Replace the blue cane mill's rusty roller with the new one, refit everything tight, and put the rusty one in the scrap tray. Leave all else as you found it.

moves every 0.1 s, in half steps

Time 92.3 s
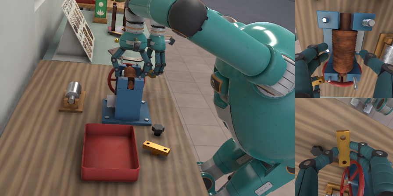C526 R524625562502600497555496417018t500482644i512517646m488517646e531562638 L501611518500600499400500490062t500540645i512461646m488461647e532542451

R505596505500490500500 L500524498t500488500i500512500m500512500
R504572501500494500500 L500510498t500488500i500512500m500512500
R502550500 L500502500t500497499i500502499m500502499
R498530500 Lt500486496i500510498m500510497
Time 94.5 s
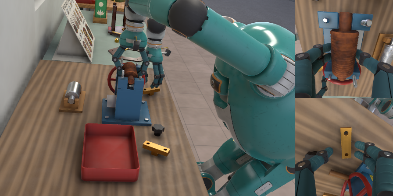C526 R523634564503600497560496420044t500469646i512530647m488530647e532567640 L501608518501600499400500490043t500530645i512470647m488470647e533541450

R414448541500482500500 L502430500
R395452532500474502500 L502448500
R385460517501466502500e479492476 L500470500
R380468502501460504500e461494456
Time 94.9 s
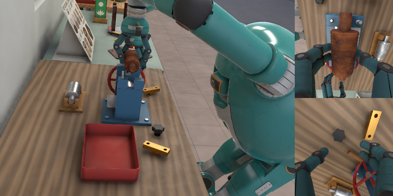C526 R499622572503600497574495433065t500459646i512540647m488540647e532565640 L501597518500600499400500490043t500530645i512470647m488470647e534537451

R381474483501452504500
R383478465501444504500
R388484446503442505500
R395490431502444507500
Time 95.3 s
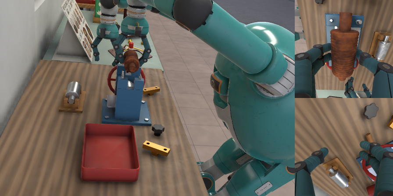C526 R473617566503600498594497467065t500459646i512540647m488540647e520566624 L501597518500600499400500490043t500530645i512470647m488470647e534537451

R407496416502448507500
R418500404501456504500e457502364
R434508391501464504500e471500357
R452514385501472504500
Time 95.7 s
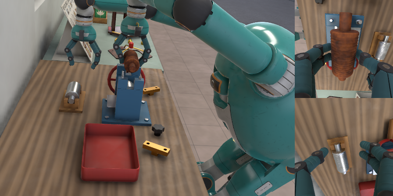C526 R455617546502600499600498499065t500459646i512540647m488540647e510568595 L501597518500600499400500490043t500530645i512470647m488470647e534537451

R476520397503480505500
R492526416501488502500
R498526448501494502500
R501524478
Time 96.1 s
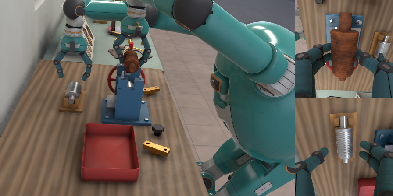C526 R451622529501600500599499510065t500459646i512540647m488540647e510570573 L501597518500600499400500490043t500530645i512470647m488470647e534537451

R503516497
R502506500
hold
hold
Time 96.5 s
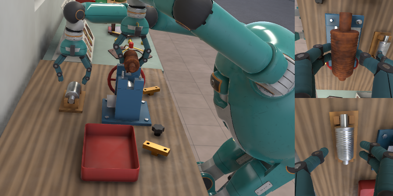C526 R451624528501600500599499510065t500459646i512540647m488540647e510571573 L501597518500600499400500490043t500530645i512470647m488470647e534537451

hold
hold
R504502499 L505476495
R509510498500500502500 L512460484
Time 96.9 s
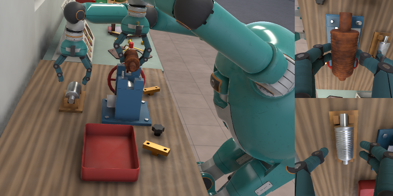C526 R452625528500600500599500510065t500459646i512540647m488540647e510572574 L502595517500600500401500490043t500530645i512470647m488470647e535537451

R507522498 L518452451
R504534499 L523460415
R503544497 L517480389
R500546498t500504500i500496500m500496500 L509500379e548512407
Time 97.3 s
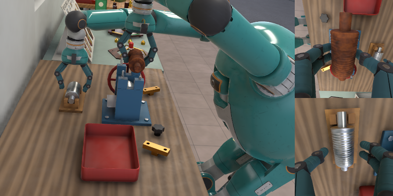C526 R452631528500600500599500510065t500459646i512540647m488540647e510575576 L505590501500600500400500490043t500530645i512470647m488470647e541535436

R500536500t500512500i500488500m500488500e500514502 L499518378498500500500e546522412
R501520502t500512500i500488500m500488500 L492528381e544528422
R500504500t500512500i500488500m500488500 L486536388498500500500e539530433
R502504500t500506498i500496499m500496499 L480546390e535534443
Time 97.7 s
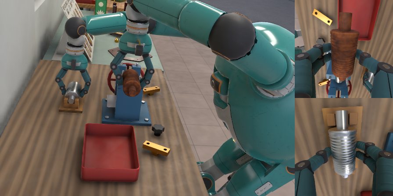C526 R452637528500600500599500510046t500468646i512531647m488530647e509578576 L502599471500600499401500490043t500530645i512470647m488470647e551542418

Rt500519494i500488497m500488497 L472554396498500500500e525536455
Rt500531488i500479493m500479493 L467564406e516536467
Rt500533486i500476492m500476492 L467572426e505534479
R502498500t500534486i500474492m500474492 L470574445498500500500e494530490
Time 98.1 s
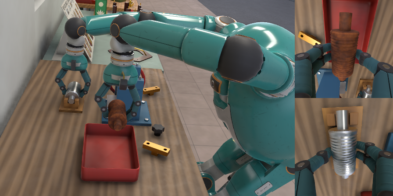C526 R452637528500600500599500510043t500470645i512530646m488530646e509578576 L495616452501600498401500490043t500530645i512470647m488470647e555550409

R502492500 L480558472e490522498
R502482500 L491536494e494514499
R502464500 L499510504e496506501
R502446500 L501494502e500496502
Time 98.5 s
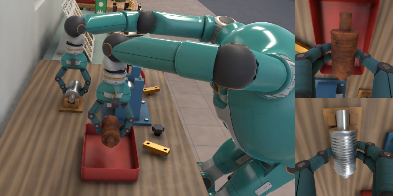C526 R452634528500600500599500510043t500470645i512530647m488530647e509577576 L492625450501600497401501490043t500530645i512470647m488470647e553555409

R502438500
R502438500
R502456500 L503490503
hold
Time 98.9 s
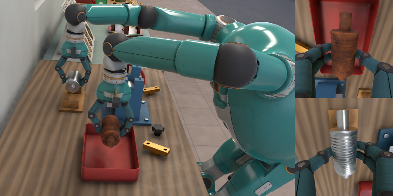C526 R452626528500600500599500510043t500471645i512531647m488530647e510572575 L492625450501600497401500490043t500530645i512470647m488470647e553554409

hold
hold
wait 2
R506486501 L504490501
L506490501
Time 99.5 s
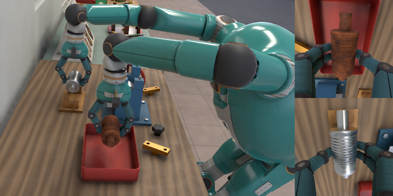C526 R452626528500600500599500510043t500471645i512531647m488530647e510572575 L493625450501600497401500490043t500530645i512470647m488470647e553554409

hold
Rt500532487i500473491m500473491 L504488501
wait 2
R508470500 L504502501
R515446499 L504518501
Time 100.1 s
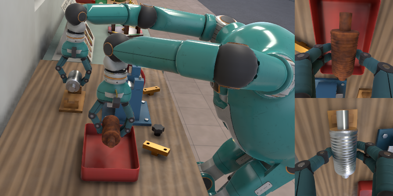C526 R453625528500600500599500510043t500470645i512530647m488530647e510571576 L493626450501600497401500490043t500530645i512470647m488470647e553554409

R532416494 L504536501
R556400491 L502546500
R578392486e508440533 L502540500
R592396485e510442533 L504526501
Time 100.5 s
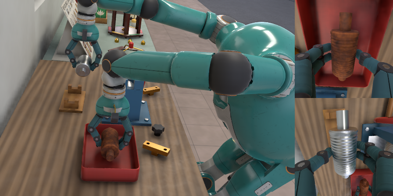C526 R463607526499600500599501510043t500470645i512530647m488530647e511562582 L493637450501600497401501490043t500530645i512470647m488470647e551559409

R603406482e513448530 L503512503
R610416480e513454522 L501512502t500475492i500521494m500521494
R616434479e516456520 L502508500t500491498i500507499m500507499
R614452479e517456516 Lt500501500i500499500m500499500
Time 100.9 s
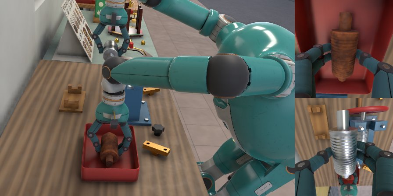C526 R483592522499600500599501510043t500470645i512530647m488530647e514552588 L493640450501600497401500490043t500530645i512470647m488470647e551560409

R595492484e509476513 Lt500502500i500498500m500498500
R565526487e500502508 Lt500503500i500497500m500497500
R532540494e494518507 Lt500504500i500496500m500496500
R511534497e495516505 Lt500509500i500492500m500492500
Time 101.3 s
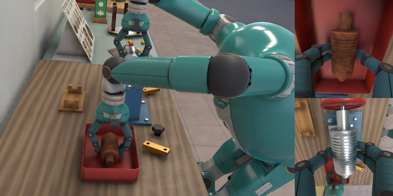C526 R501594518499600500599501510043t500470645i512530647m488530647e514551590 L493640450500600498401500490049t500533645i512467647m488467647e551560409

R500516498e497510503 L502492500t500507500
L502482500t500505500
L502466500i500499499
L504452501500498500500t500495500i500505499m500505499
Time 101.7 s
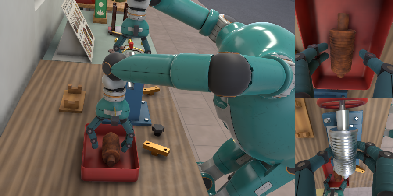C526 R501598518499600500600501510043t500470645i512530647m488530647e514553590 L493636450501600497401500490064t500541645i512460647m488460647e551559409

L514442503500492500500t500493500i500507500m500507500
L527440507502480500500t500491499i500506500m500507499e525470492
L558454516502452500500t500498500i500502500m500503500
L586470527502424500500t500496500i500505500m500505500
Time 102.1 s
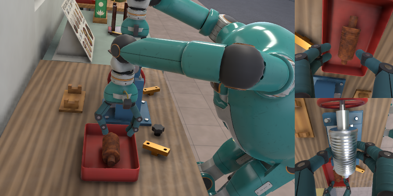C526 R501598518499600500599500510043t500470645i512530647m488530647e514552590 L500625452501600498404500471050t500533645i512466646m488466646e557553407

L600488531504408499500t500497500i500503500m500503500
L600504531506402499500t500484496i500512498m500512498
L594522527505414497500t500498500i500502500m500502500e542496479
L581536524503434497500t500488497i500510498m500510498
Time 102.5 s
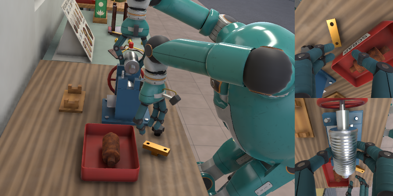C526 R501598518500600500599500510043t500470645i512530647m488530647e513553590 L521625458501600502443502418033t500524643i512474646m488474646e568552401

L550542514503460497500t500506502i500497501m500497501
L519540505502484499500i500497501
L504526501t500508502
hold
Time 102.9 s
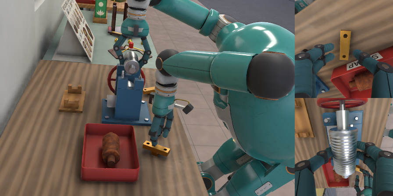C526 R501598518499600500599500510043t500470645i512530647m488530647e514553590 L527633460501600503459504409040t500529645i512472647m488472646e569554399

L502500500
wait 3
L500500500
R500492500 L498502500
hold
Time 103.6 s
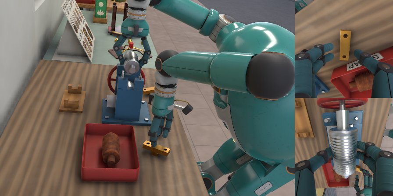C526 R501598518499600500599501510043t500470645i512530647m488530647e513553590 L527633460502600504459504409041t500530645i512471647m488471647e568554399

hold
hold
R502502500500498500500e500502502 L502510499
R502516500e499504504 L502522499
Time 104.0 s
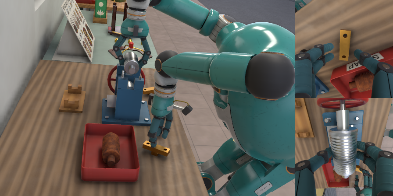C526 R501599518499600500599501510043t500470645i512530647m488530647e513553590 L527634460502600504459504409041t500530645i512471647m488471647e568554399

R500532500e497512505 L502528500498498500500
R500540500e494522507 L502528500t500496500i500504500m500504500
R502536500e495520505 L500522500t500488500i500512500m500512500
R502524500e497512503 L502514500t500488500i500512500m500512500
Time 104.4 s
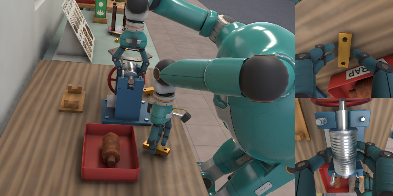C526 R501609518500600500599500511043t500470645i512530647m488530647e512558591 L527640460502600503460503408033t500526645i512475647m488475647e566556400

R502510499e499506504 Lt500489500i500512500m500512500
R502512500t500524492i500479494m500479494e499504498 Lt500493497i500506498m500506498
R500506500t500509498i500493498m500493498e500500500 Lt500482491i500513494m500513494
Rt500499500i500501500m500501500 Lt500471484i500521490m500521490
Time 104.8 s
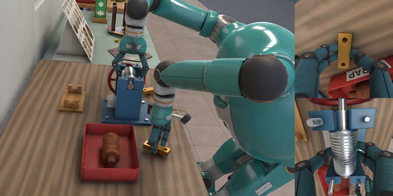C526 R501612518499600500599501511044t500470645i512531647m488531647e512559591 L528641460502600503460503408019t500519645i512483646m488482646e566556400

R500500500t500498500i500502500m500502500 L500492500t500471484i500522490m500522490
Rt500497500i500503500m500503500 L498482500t500470484i500524489m500524489
Rt500496500i500503500m500503500 L500468500
Rt500491500i500508500m500508500 L500456500
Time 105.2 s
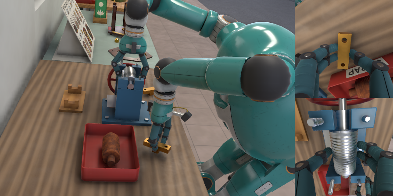C526 R501612518499600500599501511051t500467645i512534647m488534647e512559591 L527638460502600503460503408018t500517644i512483646m488483646e567555400

Ri500506500m500506500 L500454500
Rt500495500 L500460500
L500474500
hold
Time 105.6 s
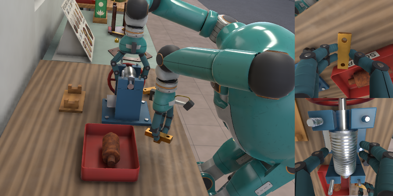C526 R501612518499600500599501511063t500459645i512540647m488540647e512559591 L527630460502600503460503408018t500517644i512483646m488483646e569553399

hold
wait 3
L500500502
hold
hold
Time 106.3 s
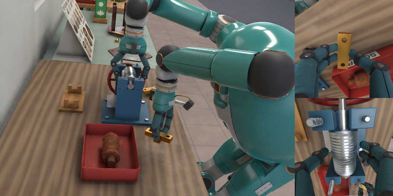C526 R501612518500600500599500511063t500459645i512540647m488540647e512559591 L527630460502600503460503408018t500517644i512483646m488483646e569553399

hold
R500492500 L496484507500498500500
R500482500 L489466518500494500500
R502468500 L476444537500486502500
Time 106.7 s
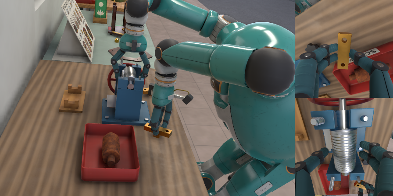C526 R501610518500600500599500511063t500459645i512540647m488540647e512558591 L526625463502600503463503407018t500517644i512483646m488483646e568552400

R501454502t500504500i500496500m500496500 L468428556500480500500e458464539
R504438509500502500500t500507500i500493500m500493500 L460418571500474500500e450450554
R511432523500508500500t500509499i500493499m500493499 L454416579500468500500
R528446554498522500500t500502500i500497500m500497500e518468554 L451418583500464500500
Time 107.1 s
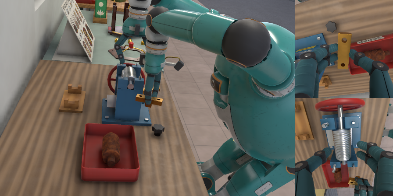C526 R503597521499600500600501506050t500467645i512534646m488534646e514552593 L517608479501600503484503401018t500517644i512483646m488483646e557543412

R543470587499534498500t500504500i500495500m500495500e523478590 L450422585502464500500
R551498605499550498500i500498500m500497500e531490610 L452426587502468500500
R554522608499564498500t500516497i500488498m500488498e538500614 L452436585500474500500
R551548605499574496500t500502500i500497500m500498500e545510612 L458458572500482500500t500472485
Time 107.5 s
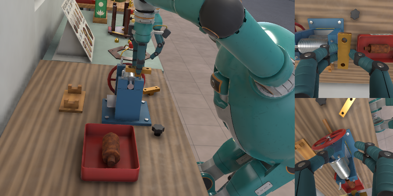C526 R514598544500600498594500465035t500475644i512527646m488527646e521549615 L506593497501600503506503400018t500517644i512483646m488483646e546534430

R547566596499578494500t500508499i500493499m500493499e549518605 L468480554500488502500
R540584582499570494500t500494502i500503501m500503501e545528587 L483504529
R533598566499558496500e538536571 L493520511502498500500
R524604545501542496500e523536549 L498518500
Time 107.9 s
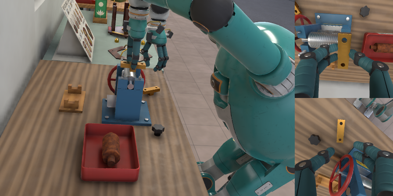C526 R523618560502600497566496425040t500471646i512528646m488528647e531555635 L503595503501600504510504401018t500517644i512483646m488483646e542534437

R514602528500528498500
R505580514500514500500t500499500
R503552505500506500500
R500524500
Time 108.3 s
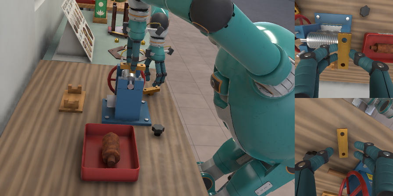C526 R525633563502600497558496419042t500470646i512529646m488528647e531562638 L503595503501600504510504401018t500517644i512483646m488483646e542534437

hold
R500500500
hold
R500502500 L500500502
R498512500 L500506502
R496524499 L498512501
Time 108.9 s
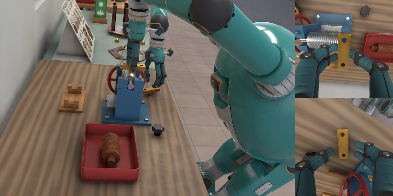C526 R524634563502600497559496419042t500470646i512529646m488528647e531563638 L503596503501600504510504401018t500517644i512483646m488483646e542534437

R498530500 L498514500
R500528500t500505500i500496500m500496500 L500512500
R502522500t500512500i500488500m500488500 L502506500
R500516500t500512500m500488500
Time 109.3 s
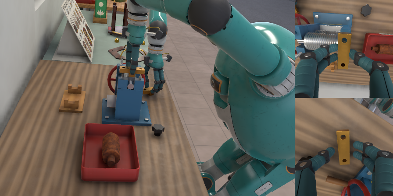C526 R524640563502600497559496419033t500475646i512525647m488525647e530566638 L503599503501600504510504401018t500517644i512483646m488483646e541535437

Rt500511500i500488500m500488500 L500500500
Rt500508497i500495498m500494498 L500500500500502500500
R500500500t500519491i500487494m500486494 L500498500
Rt500529484i500479490m500478489
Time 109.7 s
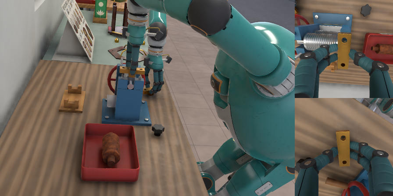C526 R524641563502600497559496419019t500482645i512518646m488518647e530567637 L503599503501600504509504401018t500517644i512483646m488483646e541535437

Rt500529483i500478490m500477489
Rt500530483i500476490m500476489
R500494500m500475489 L500506500
R500486500t500529484 L500518500
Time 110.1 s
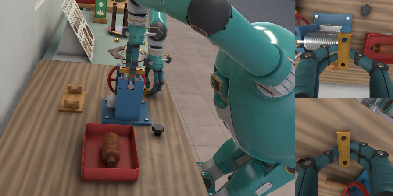C526 R524641563502600497559496419018t500483644i512518646m488518646e530567637 L503599503501600504509504401018t500517644i512483646m488483646e541536437

R500470500 L500526500
R500454500 L500522500
R500444500e510468500 L500514500t500485494i500513495m500513495
R500446500 L500508500t500501500i500501500m500501500
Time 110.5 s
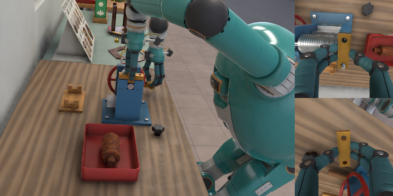C526 R524632563502600497559496419018t500483644i512518646m488518646e531562638 L503604503501600504509504401018t500518644i512483646m488483646e540537436

R502460500502500499500 Lt500501500i500498500m500498500
R500482500 L500504500t500502499i500497500m500497500
Lt500502499i500495500m500495500
Lt500507500i500490501m500490501
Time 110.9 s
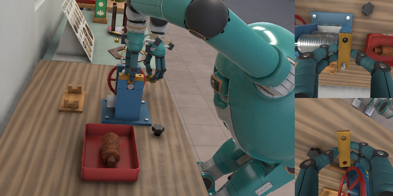C526 R524627563502600498559497419018t500483644i512518646m488518646e532560638 L503604503501600504509504401023t500522644i512482645m488481646e540538436

Lt500508501i500488501m500489501
Lt500506501i500488501m500489501
Li500491501m500491501
R498500500 Li500493501
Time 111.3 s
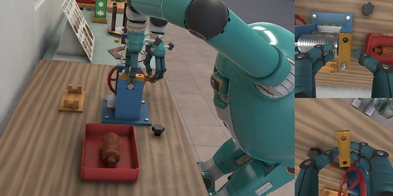C526 R524627563502600498559497419018t500483644i512518646m488518646e532560638 L503604503501600504509504401040t500529645i512472646m488472646e540538436

hold
Li500497501
Li500498501
Li500499501m500499500
R500496500 Li500500501m500500501
R500480500500502500500 L500498500m500501500
